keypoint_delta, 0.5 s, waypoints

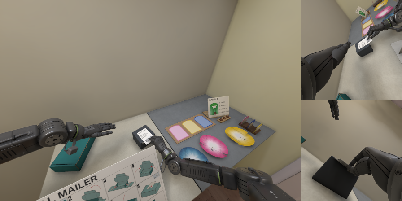R -1 573 400, -55 47 69, -29 -88 37, 0, tips 13 35 104, 14 44 106, 5 37 56, -8 34 51, -17 33 46. L -242 435 301, 6 99 8, -60 10 -79, 25, tips 46 -87 62, 23 -120 81, 4 -129 86, -14 -121 82, -33 -104 72. Base. Camera 1452, 0 55 83, 100 0 0

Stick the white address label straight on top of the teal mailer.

R507473492501505497498498501t502518491i504476487m500501497r500501497l500501497 L501500500502499504496500497t500500500i500500500m500501500r500501501l500501501 B500500500
